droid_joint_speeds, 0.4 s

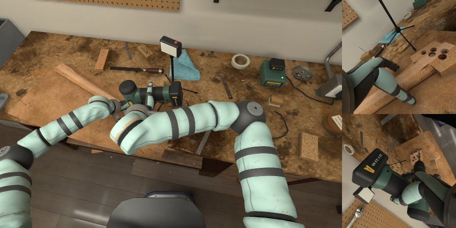R joints 84 23 -62 117 87 -146 -23, 468 11 310, 99 -9 7, 8 12 -99, 50, tips 13 27 105, 29 68 106, 16 111 95. L joints 52 49 -61 90 75 -51 39, 531 136 21, -8 -16 -98, -88 48 0, 81, tips 13 8 104, 18 -86 105, 4 -87 105. Torso joints 336. Base. Camera 153 -71 750, 45 4 -89, 1 -100 -4

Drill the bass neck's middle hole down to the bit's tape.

[0.10, 0.04, -0.03, -0.01, 0.05, 0.06, 0.01, 0.57, 0.000, 0.000, 0.000, 0.000, 0.000, 0.000, 0.000, 0.000, 0.000, 0.05, 0.04, 0.01, 0.05, 0.05, -0.06, 0.04, 0.03, 0.000, -0.008, -0.001, 0.000, 0.008, -0.001, 0.000, 0.000, 0.000, -0.001, 0.000, 0.000, 0.000]
